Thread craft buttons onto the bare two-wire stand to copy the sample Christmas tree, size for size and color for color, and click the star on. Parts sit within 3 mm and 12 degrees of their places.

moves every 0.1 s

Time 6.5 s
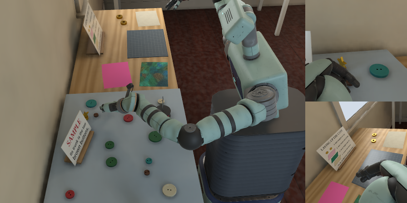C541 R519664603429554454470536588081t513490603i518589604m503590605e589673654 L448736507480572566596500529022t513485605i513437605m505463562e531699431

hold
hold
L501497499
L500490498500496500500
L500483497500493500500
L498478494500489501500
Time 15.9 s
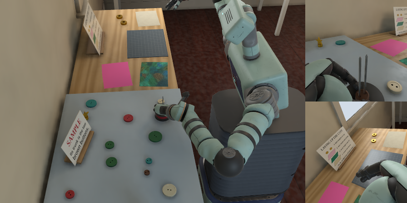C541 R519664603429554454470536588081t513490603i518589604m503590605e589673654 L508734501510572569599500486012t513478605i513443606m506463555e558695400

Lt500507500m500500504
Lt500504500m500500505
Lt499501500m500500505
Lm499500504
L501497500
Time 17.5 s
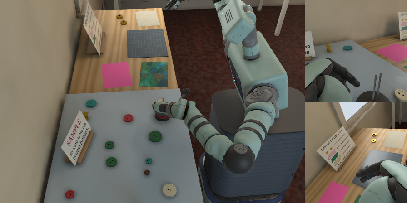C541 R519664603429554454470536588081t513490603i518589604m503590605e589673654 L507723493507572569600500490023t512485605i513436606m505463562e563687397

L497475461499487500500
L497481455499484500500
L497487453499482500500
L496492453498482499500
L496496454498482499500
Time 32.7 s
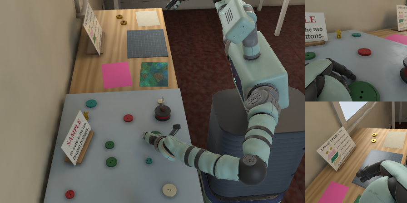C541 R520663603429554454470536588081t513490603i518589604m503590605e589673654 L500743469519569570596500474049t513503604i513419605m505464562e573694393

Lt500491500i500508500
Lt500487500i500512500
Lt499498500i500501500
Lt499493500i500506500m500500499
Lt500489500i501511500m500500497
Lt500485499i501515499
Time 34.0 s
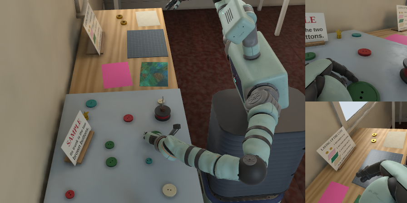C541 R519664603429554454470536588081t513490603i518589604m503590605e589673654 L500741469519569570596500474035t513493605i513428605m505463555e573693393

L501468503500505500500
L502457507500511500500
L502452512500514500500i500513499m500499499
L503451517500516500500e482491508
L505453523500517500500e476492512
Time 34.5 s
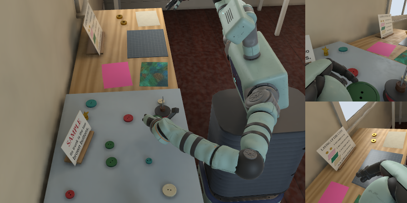C541 R520663603429554454470536588081t513490603i518589604m503590605e589673654 L501720474532570564590500456035t513493605i513428605m505463553e569688395

L507456529500518500500e472495515
L508463535500517500500e468496519
L510473540500517500500
L511488543501516500500
L510504541501514500500
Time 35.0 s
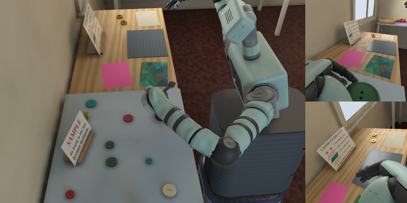C541 R519664603429554454470536588081t513490603i518589604m503590605e589673654 L506704494551570550570500429035t513493605i513428605m505462553e552686405

L507516528500510500500
L505521514500507500500
L503517505
L502509500
L501503499
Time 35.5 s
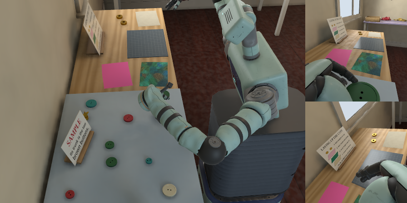C541 R519664603429554454470536588081t513490603i518589604m503590605e589673654 L508713502557569544562500421035t513493605i513428605m505462553e546692410

L501500499
hold
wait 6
L501499499
L502500499500501500500
L502500500
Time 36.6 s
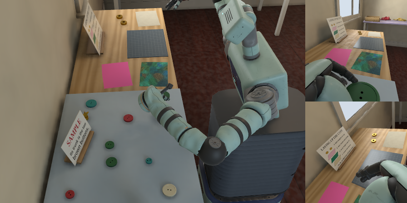C541 R519664603429554454470536588081t513490603i518589604m503590605e589673654 L508713502557569544561500421035t513493605i513428605m505462553e546693410

L501501500
L501501500
L501501499
L501502499
hold
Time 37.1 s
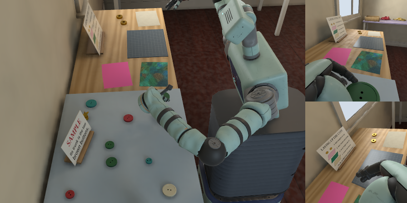C541 R519664603429554454470536588081t513490603i518589604m503590605e589673654 L508715502557569544561499421035t513493605i513428605m505462553e546694410

L501500500
hold
hold
hold
L501501499
L501504499
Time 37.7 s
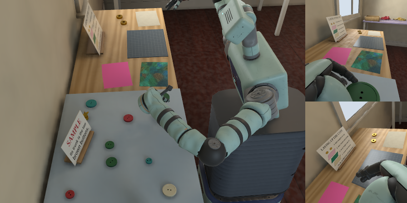C541 R519664603429554454470536588081t513490603i518589604m503590605e589673654 L508716502557569544561500421035t513493605i513428605m505462553e546694410

L501507500
L502511500
L502515500e500506500
L501516499
L500516499
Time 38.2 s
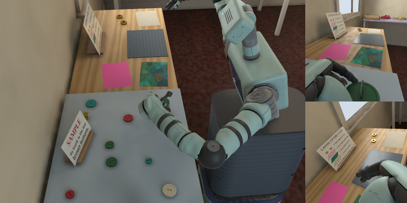C541 R519664603429554454470536588081t513490603i518589604m503590605e589673654 L508724502557569544561500421035t513493605i513428605m505462553e546697410

L501516500
L502512500
L501507499
L501503499
L501501500
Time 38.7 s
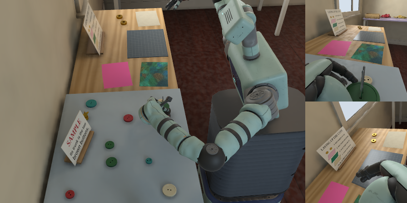C541 R519664603429554454470536588081t513490603i518589604m503590605e589673654 L508729502557569544561500421035t513493605i513428605m505462553e546701410

L501500500
Lt501489500i501510500
Lt500496500i500503500
Lt500501500i500499500
Lt500501500i500499500
Lt500502500i500499500
Lt500502500i500498500
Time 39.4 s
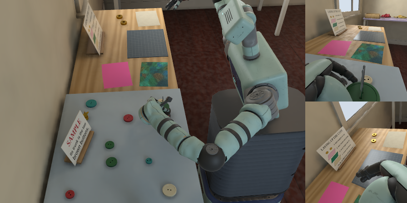C541 R519664603429554454470536588081t513490603i518589604m503590605e589673654 L508730502557569544561500421038t513495605i512426605m505462553e546701410

Lt500506500i500494500m500500501
Lt500506500i500494500m500501505
Lm500501506
Lm500501506
Lm500500504
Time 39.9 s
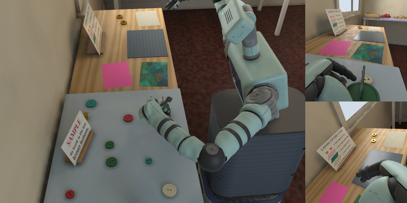C541 R519664603429554454470536588081t513490603i518589604m503590605e589673654 L508730502557569544561500421047t513502605i512420605m505464559e546701410

L501497500m500500503
L501495500
hold
hold
hold
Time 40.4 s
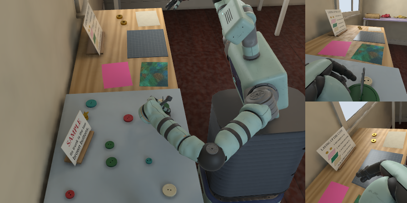C541 R519664603429554454470536588081t513490603i518589604m503590605e589673654 L508729502557569544561499421047t513502605i512420605m505464562e546700410

L498493497
L494487494
L491482491500498501500
L490478490501495500500
L491475491501490500500
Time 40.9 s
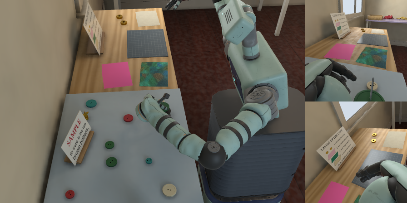C541 R519664603429554454470536588081t513490603i518589604m503590605e589673654 L504723499556570545563500422047t513502605i512420605m505464562e547697409

L493474491500485500500
L494474491500483500500
L494476492501483500500
L493478492501483500500
L493479491501482499500e514478492
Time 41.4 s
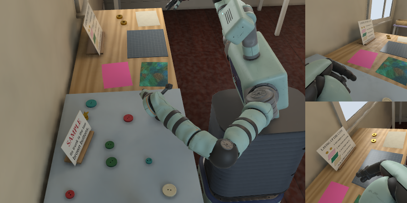C541 R520663603429554454470536588081t513490603i518589604m503590605e589673654 L499709495539569561584500446047t513502605i512420605m505464562e554687404

L493480491501482499500e514478493
L492481490500483500500e511484495
L490483489500483500500e510485496
L489485488500482500500
L488487487500482500500
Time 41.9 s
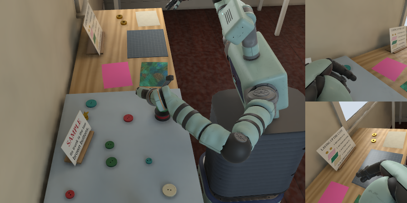C541 R520664603429554454470536588081t513490603i518589604m503590605e589673654 L493700490519568571597500474047t513502605i512420605m505464562e561677401

L487489486501482501500
L486493486501483501500
L485497486500484500500
L486501487500486500500
L489504489500488500500
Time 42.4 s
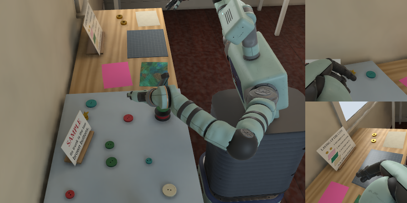C541 R519664603429554454470536588081t513490603i518589604m503590605e589673654 L483697482494567574600500508047t513502605i512420605m505464562e564673400

L493505492500491500500
L496504495500494501500
hold
L500500499500499500500
hold
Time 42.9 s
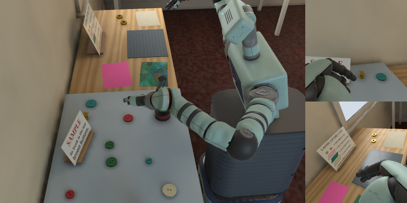C541 R520663603429554454470536588081t513490603i518589604m503590605e589673654 L480700479487567573598500518047t513502605i512420605m505464562e564673400

hold
hold
R501499500499500500500
R501500499497499499500
R501502499494498497500
R500503498491497496500
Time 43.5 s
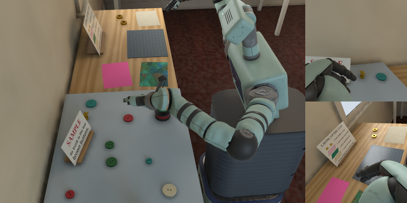C541 R519665603432553449469543585081t513490603i518589604m503590605e589674654 L480700479487567573598500518047t513502605i512420605m505464562e564673400

R500504497487497495500
R500505496483496494500e498512503
R500505494479494493500e499515504
R499503491474493492500e499516504
R499500489470492491500e496520504
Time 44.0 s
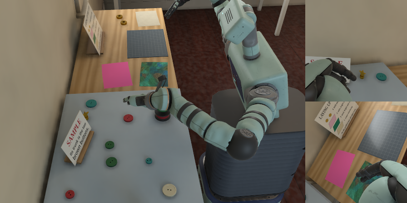C541 R519667598445536425470576558081t513490603i518589604m503590605e589681656 L480700479487567573598500518047t513502605i512420605m505464562e564673400

R499495486465491490500e494521503
R498489485460490489500e490523502 L501498500
R497481485455489488500e486525501
R495473488451488486500e483527500 Le498500501
R491466492448487483500e476529497
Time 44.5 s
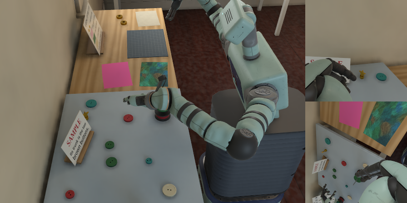C541 R517658590462483409486598488081t513490603i518589604m503590605e583694657 L480700479487567573598500518047t513502605i512420605m505464562e564673400

R485461498445485480500e470527494
R478458504444484476500e467526491
R468459510444483470500e461523487
R454464513446481464500e459518484
R438475512448478457500e455513480
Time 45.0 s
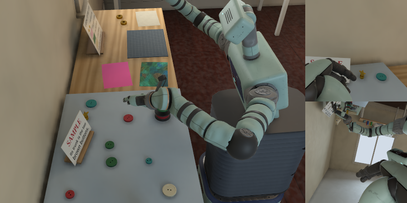C541 R497633595452425454549521415081t513490603i518589604m503590605e565705651 L480700479487567573598500518047t513502605i512420605m505464562e564673400

R423489506451476449500e454509476
R411505496456474443500e454506472
R405521484459473439500e456499470
R404536473462475437500e458494468
R409546463466479437500e461490466
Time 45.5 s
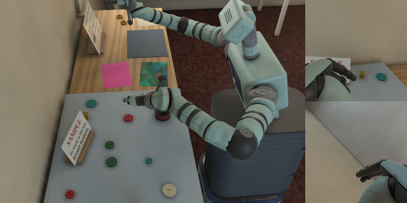C541 R450642590411471464542416464081t513490603i518589604m503590605e540705636 L480700479487567573598500518047t513502605i512420605m505464562e564673400

R420553456470483437500e464487464
R436558451475487438500
R453557448480490442500
R470553449484493446500
R485546453488495451500
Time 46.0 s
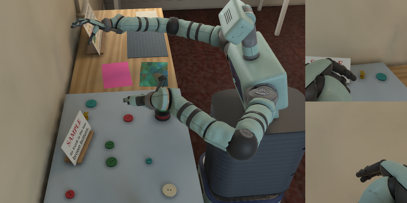C541 R417678559439548437435425506081t513490603i518589604m503590605e525695617 L480700479487567573598500518047t513502605i512420605m505464562e564673400

R496538456492497456500e483481465
R505530461495498461500e487477468
R511522468496499466500e490479471
R513515474498500472500e492482474
R513509479500501477500e494485476
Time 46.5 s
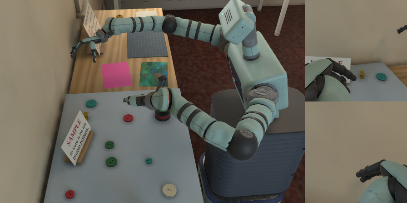C541 R422693540480569431402480509081t513490603i518589604m503590605e519685602 L481700479487567573598500518047t513502605i512420605m505464562e564673400

R513505484500501481500e496488479
R512502488500500486500e497490483
R509500493500500491500
R506500497500501495500
R503498499501500498500
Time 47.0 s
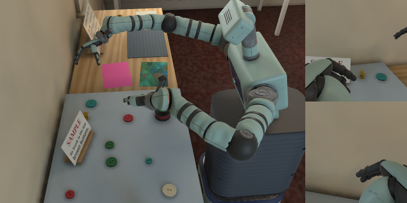C541 R426695535493572431400500510081t513490603i518589604m503590605e518680597 L480700479487567573598500518047t513502605i512420605m505464562e564673400

hold
R503499501500500500500
R503499501
hold
Ri499500500m500496500
Ri498500500m500476497
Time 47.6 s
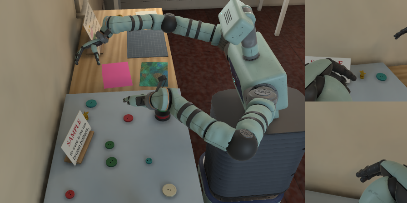C541 R426695535494572431400500509081t513490603i518589604m503590605e518679596 L480700479487567573598500518047t513502605i512420605m505464562e564673400

Ri496500500m501455480
Ri496500500m501455466
Rm501472462
Rm501490476
hold
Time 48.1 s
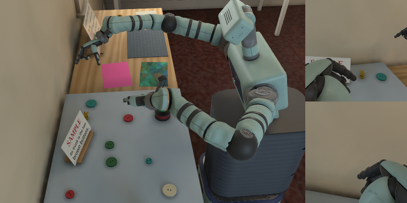C541 R426695535494572431400500509061t513489603i513588604m505537566e518679596 L480700479487567573598500518047t513502605i512420605m505464562e564673400

Rm500499496
R502499501t500502501i500498501
R502505499t500507501i500495501
R502514498t500511501
R501525496t500505501i500494500
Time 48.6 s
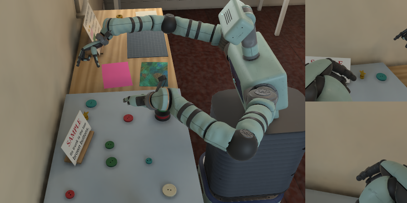C541 R426699535494572431400500509053t513494604i513583605m505537562e518681597 L481700479487567573598500518047t513502605i512420605m505464562e564673400

R501535495i500495500
R501542495t500501500
R501545494
R502544493t500501499e498522492
R502541492i500498500e498520490
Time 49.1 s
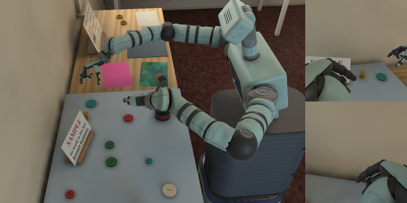C541 R425722531494572431400500509046t513499605i513578605m505537562e517692597 L480700479487567573598500518047t513502605i512420605m505464562e564673400

R502535492t500508501i500490501m500500499
R501528492t500502500i499500500m501500500
R501519493
R502512495i500505499m500500501
R502505497
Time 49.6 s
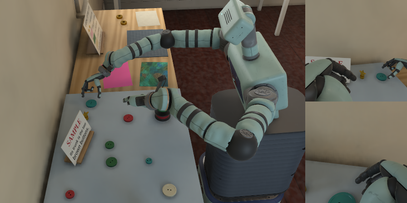C541 R425736527494572431400500509043t513501605i512577605m506536562e516700592 L480700479487567573598500518047t513502605i512420605m505464562e564673400

hold
hold
hold
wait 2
R504497501
R504496502
